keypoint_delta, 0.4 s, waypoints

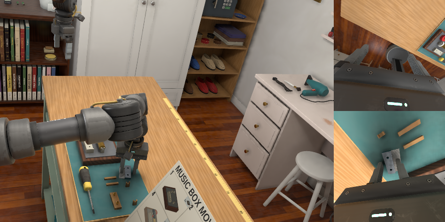R 31 885 1020, 0 100 0, -100 0 -9, 36. L -321 632 1413, 0 100 0, 59 0 -81, 110. Base. Camera 910, 10 51 86, 98 -20 0

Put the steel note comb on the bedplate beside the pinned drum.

R500499499478500498522500502 L500500500 B500500500
